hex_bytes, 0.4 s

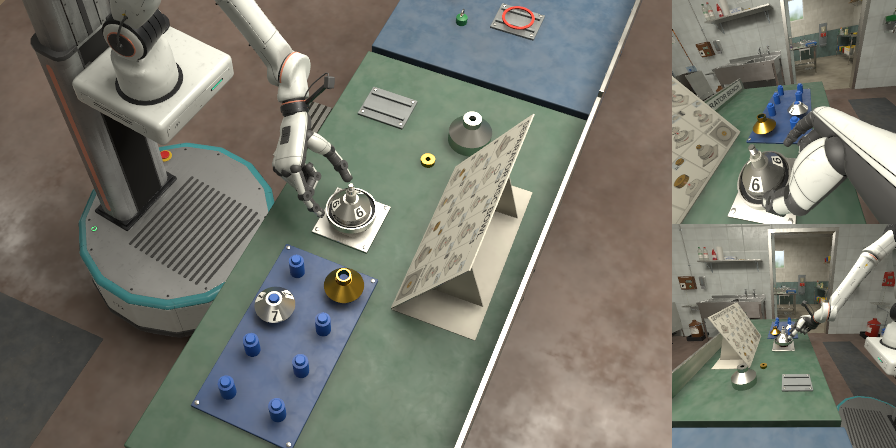R -47 1582 1145, 58 72 -37, -53 -1 -85, 62, tips 21 9 177, 21 123 178, 9 63 94, -14 59 83, -31 58 75. Base. Camera 1671, -2 83 56, 100 2 0

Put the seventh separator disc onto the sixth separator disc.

70EC207027EA89D81F8258008008008008008008007F48568027D884B7FB7EB82C800800800
